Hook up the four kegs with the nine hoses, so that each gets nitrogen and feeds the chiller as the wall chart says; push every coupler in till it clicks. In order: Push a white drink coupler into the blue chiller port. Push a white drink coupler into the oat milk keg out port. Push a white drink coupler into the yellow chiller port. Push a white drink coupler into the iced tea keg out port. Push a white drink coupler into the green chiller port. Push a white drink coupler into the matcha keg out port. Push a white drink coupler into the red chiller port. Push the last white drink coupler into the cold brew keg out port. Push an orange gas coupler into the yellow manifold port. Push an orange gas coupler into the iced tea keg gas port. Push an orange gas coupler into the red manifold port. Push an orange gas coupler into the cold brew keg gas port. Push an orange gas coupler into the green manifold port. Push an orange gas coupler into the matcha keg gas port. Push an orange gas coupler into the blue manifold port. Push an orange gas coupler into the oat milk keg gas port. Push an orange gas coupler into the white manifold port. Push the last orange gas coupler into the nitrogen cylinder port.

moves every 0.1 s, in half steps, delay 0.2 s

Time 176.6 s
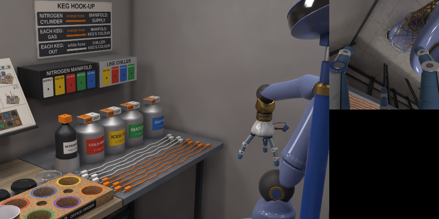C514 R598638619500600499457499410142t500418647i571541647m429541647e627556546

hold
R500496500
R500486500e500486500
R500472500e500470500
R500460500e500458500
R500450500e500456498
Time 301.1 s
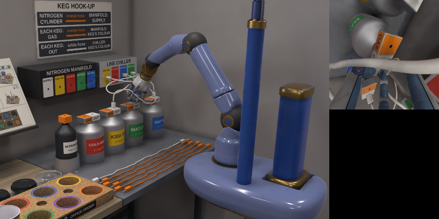C514 R464611737463584540442446561006t500494641i514502645m489506644e530532650

hold
hold
hold
R497512504t500516489i466485473m531481474
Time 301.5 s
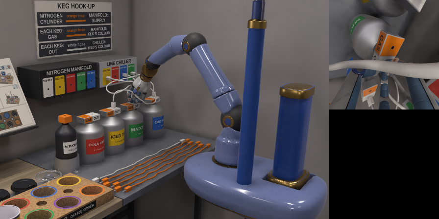C514 R464613737463584539442446561005t500495641i514502645m489507644e530532650

R497508504t500509494i474489482m523486483
R498506502t500495502i491499495m506496496
R498506502t500484505i504507501m493503502
R503498496t500483506i506509502m491505503
R508486491t500482506i506510503m491506503
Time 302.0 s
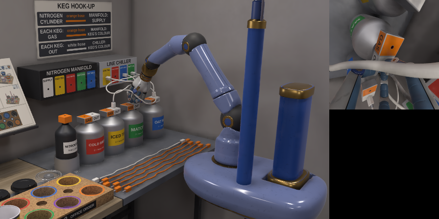C514 R463612737463584539442447561009t500491642i515501644m488507644e530532650

R515470484t500482506i504510502m494504502
R520452477i500504500m500501500
R524424476t500496501i498502500m502499500
R526402476500498498500t500504499i497499499m503498499
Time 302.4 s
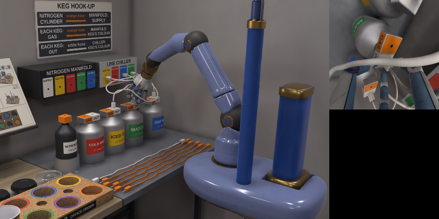C514 R466606734463585539442447562033t500473648i520513647m480512647e533529647

R530388477504494490500t500513496i491494496m510494496
R540390476507488483500t500518493i484490492m516491491
R565414474511480471500t500516493i484489491m517490491
R589444474514472462500t500496502i506503503m493504503
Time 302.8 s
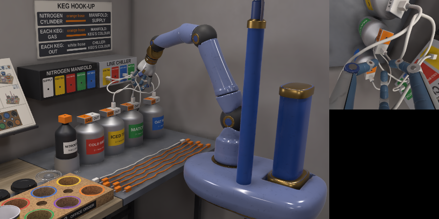C514 R473585729467585540436448557013t500483645i512508644m489507644e541522639

R597472475513470456500
R595490477512470453500
R586500480506470450500
R580502481502472450500
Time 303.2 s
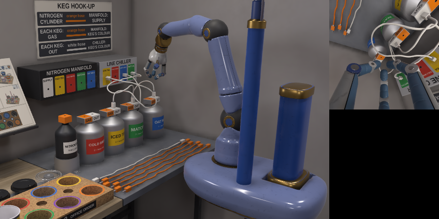C514 R492578724483589543414465537022t500480646i516509646m484509646e550518631

R575510486498472449500
R571522489498472449500
R564542494498470451500
R555560499498468453500
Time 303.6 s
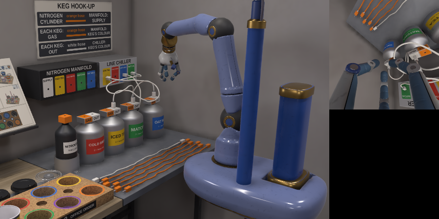C514 R509580721505591542402497518025t500479647i518510646m482510646e553516629

R539576506501464456500
R526588512503462458500
R520596513503462458500
R518600515503462458500
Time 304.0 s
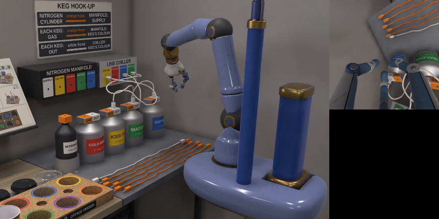C514 R518594722522586546404528493025t500479647i518510646m482510646e550517631

R518600515499464457500
R516602515495466457500e428532529
R516606517493468454500
R516610517491470454500
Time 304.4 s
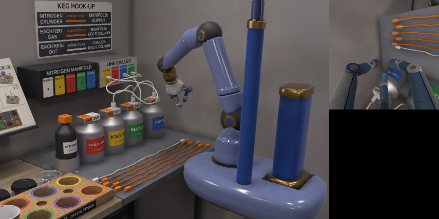C514 R522612725533579552419552472025t500479647i518510646m482510646e543520634

R513618520489474456500
R506624523488478460500
R487622530492486474500
R471612532
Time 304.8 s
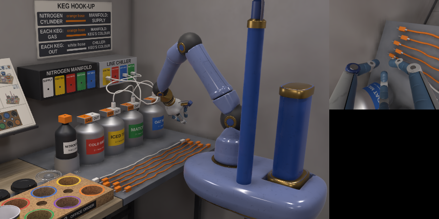C514 R525638730548568554451573452025t500479647i518510646m482510646e520537646

R469584527
R475554518
R487524508
hold
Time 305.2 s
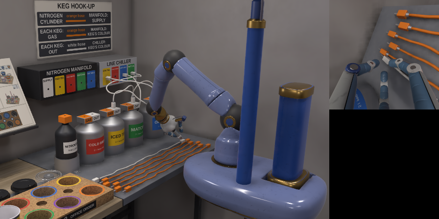C514 R520655735550567555455574450025t500479647i518510646m482510646e511550653

R500500500
hold
R502500502
R511502508498494502500
R522506516498490502500
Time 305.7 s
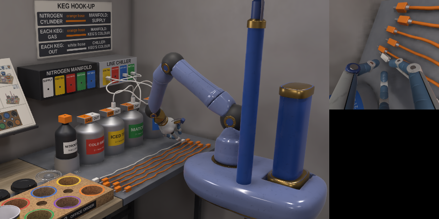C514 R519657736550567555455574450025t500479647i518510646m482510646e510553654

R529508523500490502500
R529514523500492502500
R520518515
R511520508
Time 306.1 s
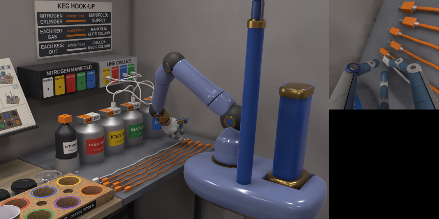C514 R523658739546568557457573447025t500479647i518510646m482510646e511553656

R504518503
R502514500
R500510500
R500510502i501504502
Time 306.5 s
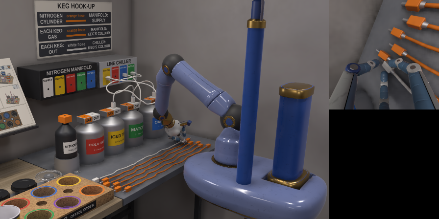C514 R525662741545568557458573446024t500479647i517509646m482510646e510555657

hold
Ri502507503
Ri503509503
Ri503510504
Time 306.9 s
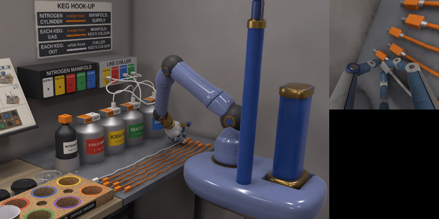C514 R525663741545568557458573446023t500479647i516505645m482510646e509556657

Ri503511504
R499502504i503512504
R499500504i504513504
R500500502i504514504
Rt500503500i499506502m502499500
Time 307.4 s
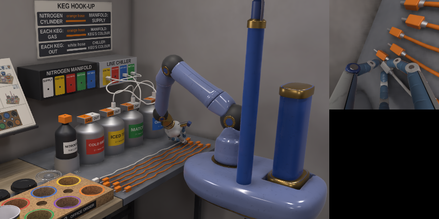C514 R525662741545568557458573446023t500479647i517506646m482510646e510556657

Rt500505500i497501501m504498500
Rt500505500
R500504502t500502499i497500499m503498499
Rt500507497i490497496m509495496
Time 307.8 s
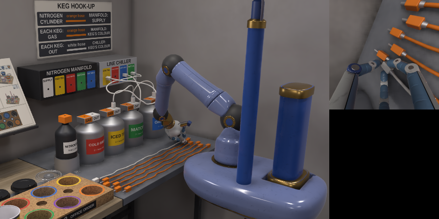C514 R525662741545568557458573446018t500483647i515506646m484509647e510555657

Rt500511495i485495493m514492493
R500500502t500511495i484494492m516492491
R500492500i486496493m515493492
R500482500t500495503i498504501m503501500
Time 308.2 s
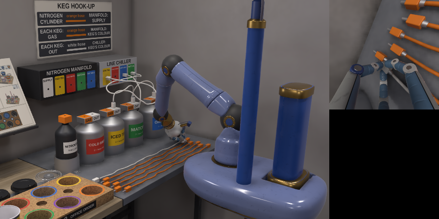C514 R525662741545568557458573446009t500491643i512502645m486506646e510556657

R500470500t500500501i491500497m510497496
R500462500t500505497i484496492m517493491
R500460500t500510494i481494489m520491488
R500466500t500508495
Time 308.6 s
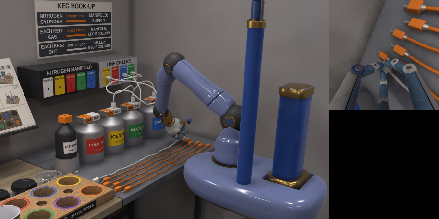C514 R525658741545568558458573446010t500491644i513503646m485506646e511553656

R500470502t500505497
R500474502t500504498i481495489
hold
R500494500
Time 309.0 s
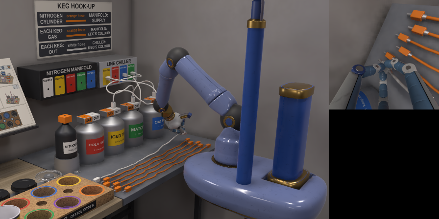C514 R525651741545569557457573446006t500494642i512502645m486505646e515547655

Rm520493489
hold
R500496498
R499474494t500503499i480495489
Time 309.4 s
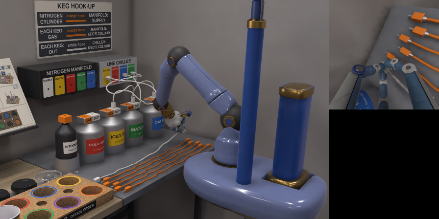C514 R525650741545568557458573446006t500494642i512502645m486505646e515546655

R496444485498496498500
R494414477494484497500i480496489
R492396472491472494500
R493388470489462492500
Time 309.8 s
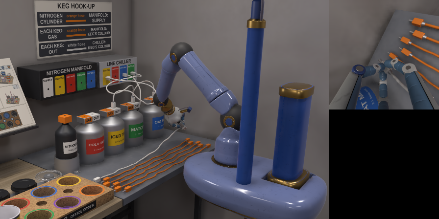C514 R524640738543569558461572443006t500494642i512502645m486505646e521538650

R493390470488458488500m521494488
R492398474484460483500
R492404476481462479500
R491412478480464474500i479496488
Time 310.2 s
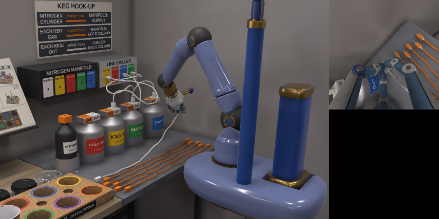C514 R522617732531572562485569429006t500494642i512502645m486506646e538523639

R491416480478464474500
R487420480480464474500
R483420483482462477500
R468426487487458482500
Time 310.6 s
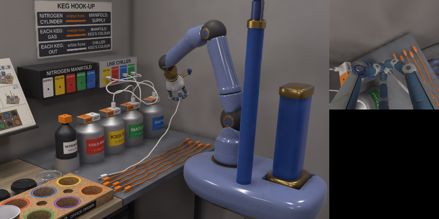C514 R520600727528575559516557420006t500494642i512502645m486506646e549518633

R455434493490456486500
R441448501496454489500t500502499
R432460505501452492500i479497488
R425472510505452495500
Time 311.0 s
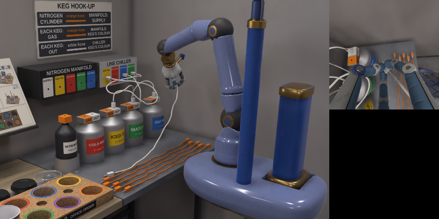C514 R511586726518577561547548426006t500494642i512502645m486506646e553516630

R423478512509454497500
R421482513514454500500m522494488
R421482513518454501500
R421484513522456504500m522495488
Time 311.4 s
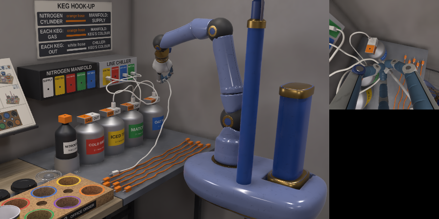C514 R495581728498573568570549449006t500494642i512502645m486506646e552517630

R420486515526458504500
R418490519529460507500
R415496525531464507500
R411510534527470506500t500501500i478497488
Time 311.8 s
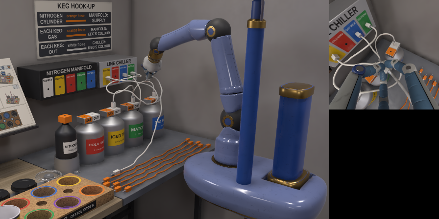C514 R477577732476560576580557481006t500494642i512502645m486506646e550517631

R407522546523478506500
R406532556513486504500
R409534558
R433524550t500506497i481494490m520491489
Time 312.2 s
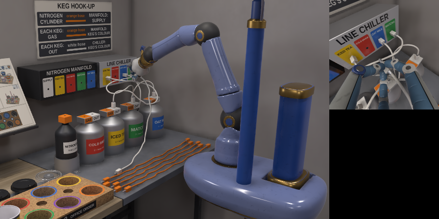C514 R458581741462547579580560503006t500494643i512502645m486506646e537524638

R458514534502500502500
R481504515
R493502505t500506497i480494489m520491488
hold
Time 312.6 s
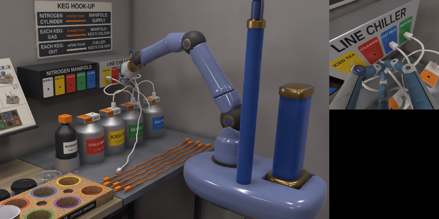C514 R448584748461547579580560504005t500495642i512502646m486505646e529531646

hold
Ri480493489
hold
Rm521491488
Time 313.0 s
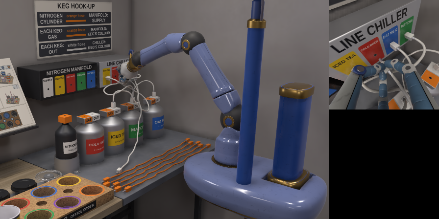C514 R447584748461546579580560504005t500495642i512502646m486505646e528531646

hold
hold
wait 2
R491498505500498500500
R484496510498498498500
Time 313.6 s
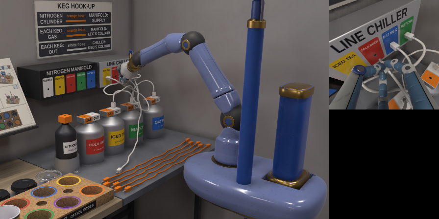C514 R448584748461546579580560504005t500495643i512502646m486505646e528531646

R484498512498498498500
R486498510
R489496506500498500500
R491498505
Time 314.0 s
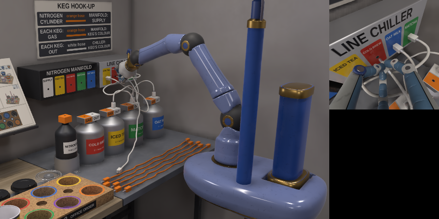C514 R445584750460548579580559505005t500495643i512502646m486505646e528533649

hold
hold
hold
hold
hold
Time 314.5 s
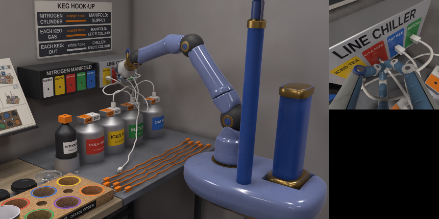C514 R443584751460548578580559505005t500495643i512502646m486505646e528533650

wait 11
R498500500
R496500499498502498500
R496500499497506495500
R496498501
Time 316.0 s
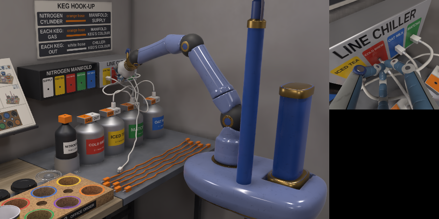C514 R443584751460548578581559505005t500495642i512502646m486505646e528534650

R493500503
R491500505
R491500507
hold
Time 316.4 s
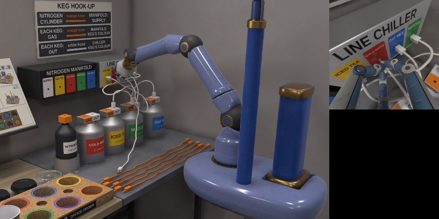C514 R442584751463550578582558502005t500495642i512502646m486505646e527535652

hold
Rt500506497i480493488
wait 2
R495502505502498502500t500509495i476491485m525489485
R493504507503496505500t500518488i467485473m534483473
R488504510503496507500t500519486i465484470m536482470
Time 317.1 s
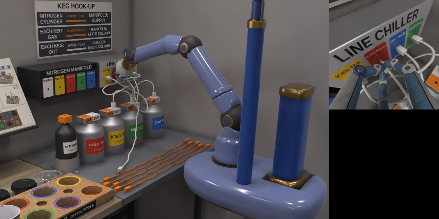C514 R442584751462549578582558503005t500496642i512502646m486505646e526535652

R486504514503496505500t500519486i464484469m537482469
R486504514503496505500
R485506516503496505500
R483506517
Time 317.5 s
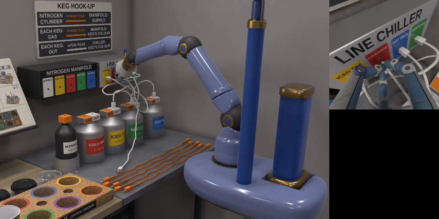C514 R440584752458546578579560506003t500498641i512503646m487505646e526536652

R483506517
hold
hold
hold
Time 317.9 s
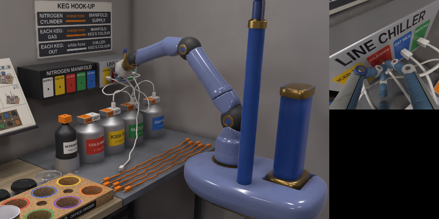C514 R439583753457545578578562508002t500499640i512503646m487506646e525537653

R492508511t500515489i465483470m536482470
R497508508t500507495i473488480m528486480
R497508508t500492502i491498494m510497494
R497506506t500481506i505507500m496505500
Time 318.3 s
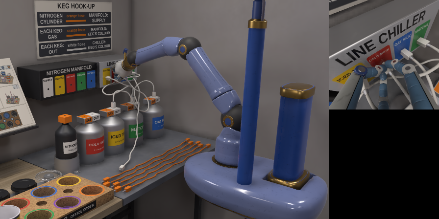C514 R439583753457545578578562508002t500499641i512503646m487505646e525537653

R500496498t500479506i508509501m494507501
R506484487t500482505i508509502m494508501
R515470470i506507501m494507501
R524458455t500493503i500501501m497503501
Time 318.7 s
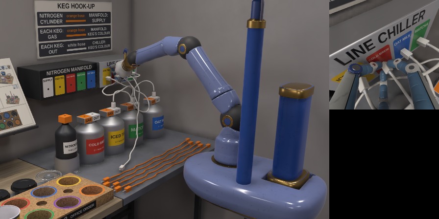C514 R439583753457545578578562508019t500485644i517509646m483509646e525536652

R535442445t500500501i498499500
R545436434t500504500m500499501
R557458422493502503500t500504499m502498500
R562488409485506506500i499499500m503497499
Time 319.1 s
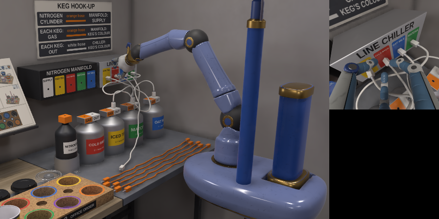C514 R446572741456544578578562509030t500477648i519511647m479513647e535526642

R558504408470512511500
R552508417457518515500
R544508428449522512500
R537506433448524508500
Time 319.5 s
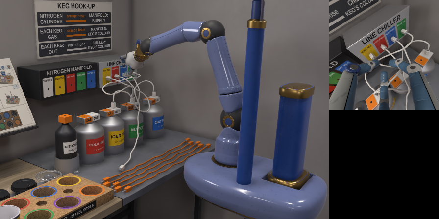C514 R458571723457554572572569491025t500479647i518510647m482510646e548518631

R533506436448526508500
R532506440448526506500
R532504442451528504500
R532504442451530504500
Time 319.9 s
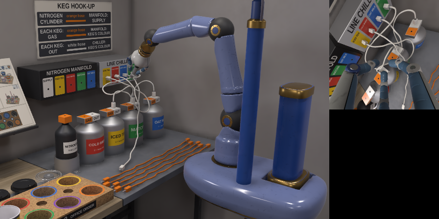C514 R466573710465575557562564455025t500479647i518510647m482510646e554516628

R529504444453534504500
R531504446453536502500
R531506448455536501500
R531506448455536501500
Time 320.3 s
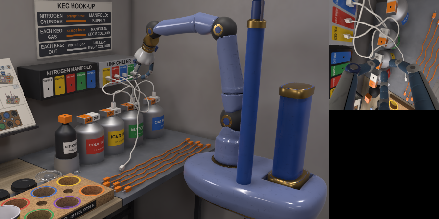C514 R473574697473589537546546424025t500479647i518510647m482510646e555515627

R529508448458538499500
R526512450460540499500
R523520449460542498500
R519526448460542498500
